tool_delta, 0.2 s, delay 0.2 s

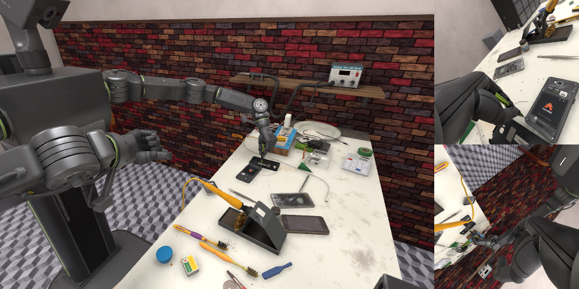R -102 242 405, 88 24 40, -46 29 84, 16, tips 14 20 91, 14 59 92, 5 37 62, -8 34 56, -18 33 50. L 198 478 794, -11 98 -14, -46 7 88, 0, tips 17 -29 104, 14 -46 106, 5 -38 53, -8 -34 48, -17 -32 45. Camera 558, 0 48 88, 100 0 0

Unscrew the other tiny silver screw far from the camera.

R500500500500500500499t500499500i501500500m500499500r500500500l501500500 L499500503500500500500t499480492i504521490r500500500l500499500
